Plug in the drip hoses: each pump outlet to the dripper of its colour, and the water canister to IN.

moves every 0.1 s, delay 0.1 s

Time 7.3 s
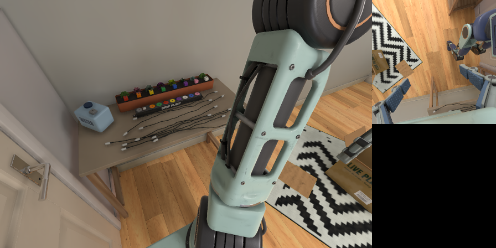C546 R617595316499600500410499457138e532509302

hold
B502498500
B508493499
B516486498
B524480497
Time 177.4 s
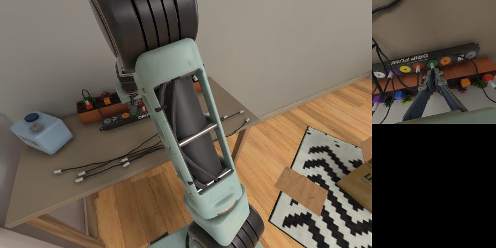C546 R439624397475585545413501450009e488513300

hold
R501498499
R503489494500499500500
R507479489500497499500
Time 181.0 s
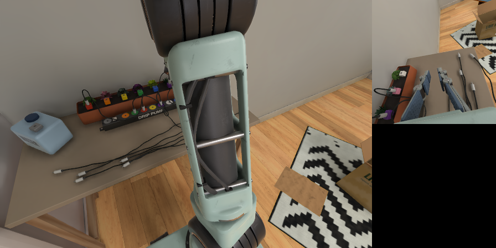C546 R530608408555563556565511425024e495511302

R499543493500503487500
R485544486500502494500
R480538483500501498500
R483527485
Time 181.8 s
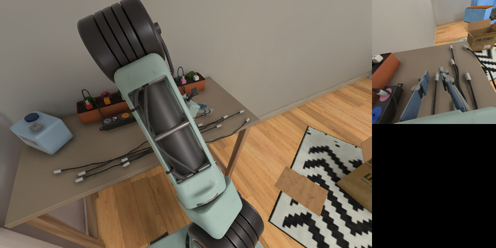C546 R525632401566553554563500422032e478524311

R500501501500507500492
R501502502500514500500
R500504502499517500500
R500505500499516500500
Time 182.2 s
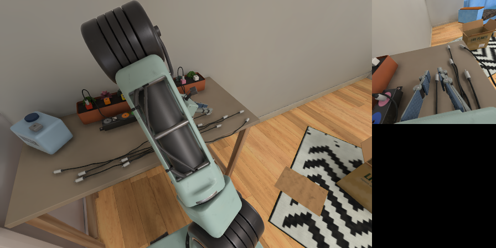C546 R525632402571553546554500416024e477526314

R500511500500510500500
R500517500
R500514500500500500500
R499507500
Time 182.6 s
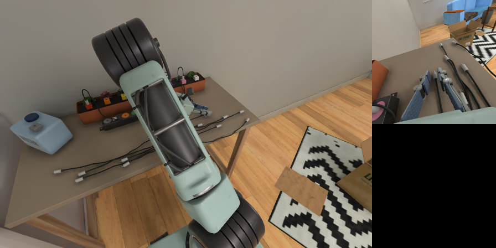C546 R525638402578553534540500408024e475533321

R500502500
hold
hold
R500501500500500500476
hold
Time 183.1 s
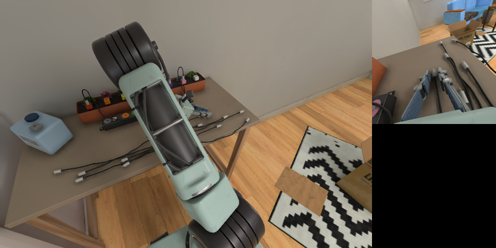C546 R525638402578553534541500409024e475533321

hold
hold
hold
hold
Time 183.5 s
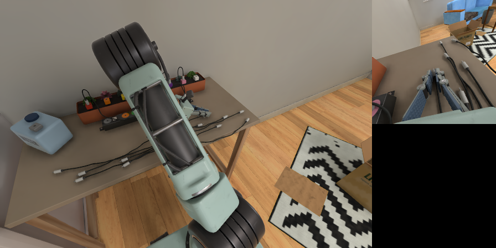C546 R525638402578553534541500409011e474533321

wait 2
R500490500501502502500
R500479500503504505500
R500471500505508509500
R499469500507511511500
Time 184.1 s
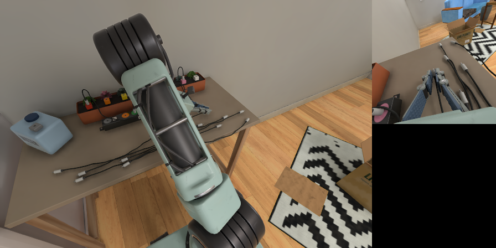C546 R525633402576556533537505407011e477530320

R497469499508513512500
R496469498508513512500
R494469498508512512500
R493471497507512512500
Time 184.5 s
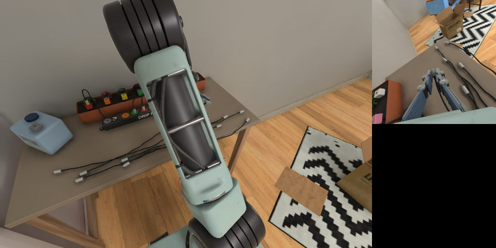C546 R523617401569567526513523404011e488519312

R491471496507512512500
R489473495507512512500
R486475493508513512500
R483477492508513512500
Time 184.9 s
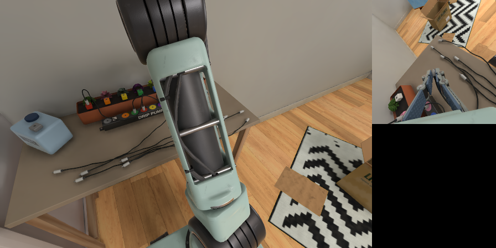C546 R518607399562576522493533406011e492515307

R480480491508512512500
R478484491508512512500
R476488491507512512500
R475490490507512513500
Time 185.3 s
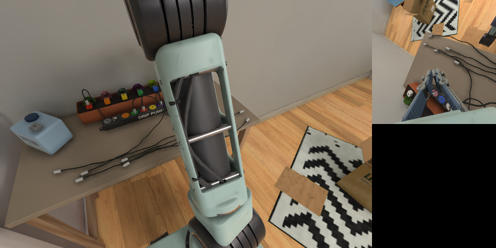C546 R508598395550584522466542416011e497510300

R475494489507512513500
R474498489508512512500
R473501489508512512500
R474503489507512513500
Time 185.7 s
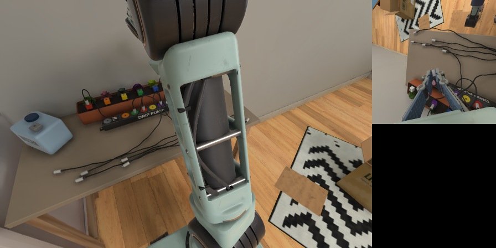C546 R498596391539589524446543427011e498508295

R474505490507512513500
R474507491507512513500
R474510492507512513500
R475512493508512513500
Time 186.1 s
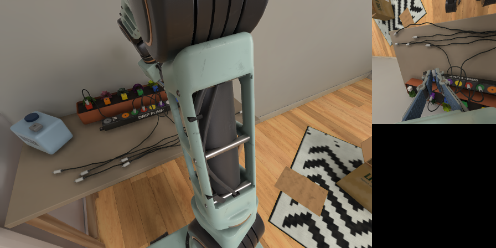C546 R486599387527592528426538444011e500506290

R475514494508512513500
R476515495508512513500
R477518498508512513500
R479520501507512512500
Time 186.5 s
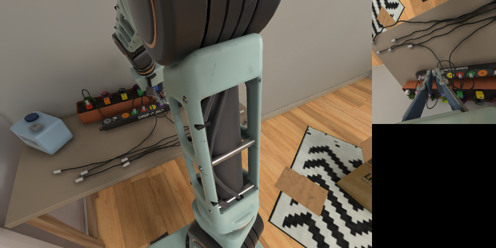C546 R475606384515592536411529464011e501505287

R481521505507512512500
R483521508508511513500
R485520512508511513500
R486519517508512513500
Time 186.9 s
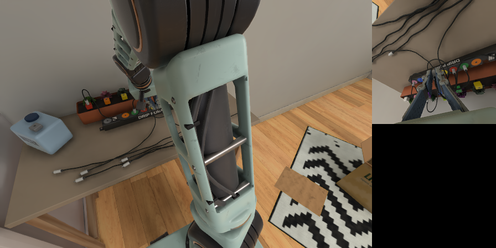C546 R467615387506589545402514484011e498506288

R486518524507511511500
R486515529505508509500
R487510531503504505500
R489505528
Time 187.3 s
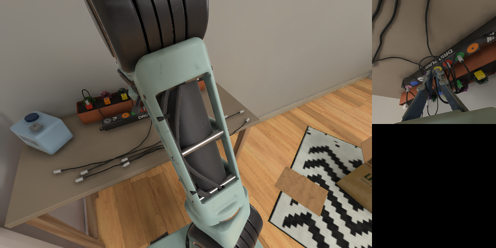C546 R462622398500586552400501500011e490510294

R493502517
R498501506
hold
hold
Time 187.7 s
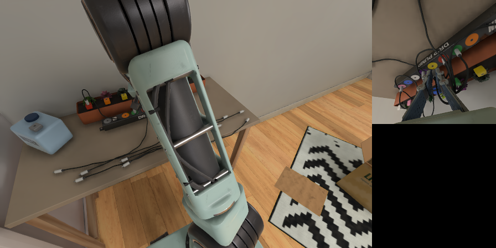C546 R459623404500585552400500500011e487513300

hold
hold
hold
hold
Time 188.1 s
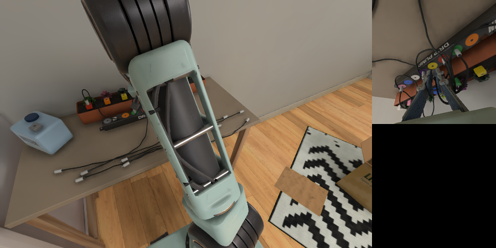C546 R459623404500585552400500500011e487513300

hold
hold
hold
hold
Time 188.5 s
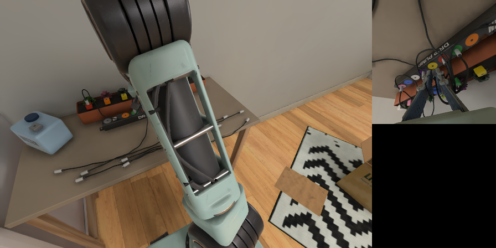C546 R459623404500585552400500500011e487513300

hold
hold
hold
hold
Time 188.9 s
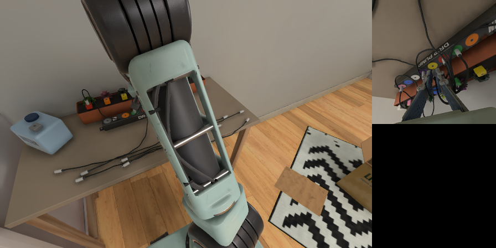C546 R459623404500585552400500500011e487513300

hold
R500505500503500501500
R501509499504500501500
R500508498503500501500
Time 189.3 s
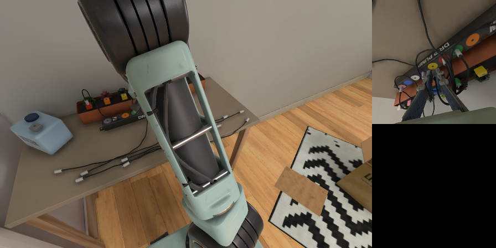C546 R459625404499583555400499500011e485514299

R500504499
R500504500
R500504500
R500503500
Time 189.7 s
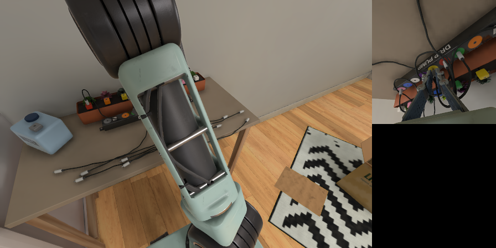C546 R459627404499583556400499500011e484514299

hold
hold
R500503500499496499500
R501503500500492499500
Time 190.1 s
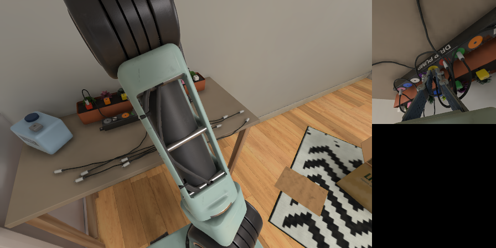C546 R459627404498583556400499497011e485514300

R502505500500489500500
R502507500499487499500
R502509500498485499500
R503510500498484499500
